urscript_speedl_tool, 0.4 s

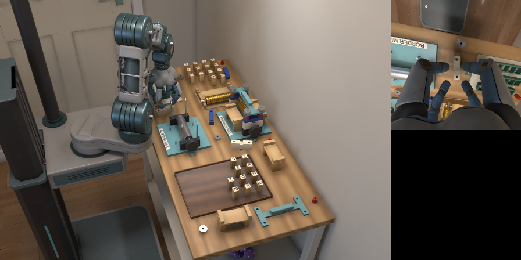R -123 1062 1337, 0 100 0, 29 0 96, 46, tips 0 -33 158, 33 0 158, 0 33 158, -33 0 158. Base. Camera 1141, 0 68 74, 100 0 0

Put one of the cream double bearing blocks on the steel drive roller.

speedl(in_tool([0.001, 0.002, 0.005, 0.01, 0.00, -0.04]), a=5)
rq_move(180)
set_thumb([0.000, 0.000, 0.000])
set_index([0.000, 0.000, 0.000])
set_middle([0.000, 0.000, 0.000])
set_ring([0.000, 0.000, 0.000])
set_base([0.000, 0.000, 0.000])
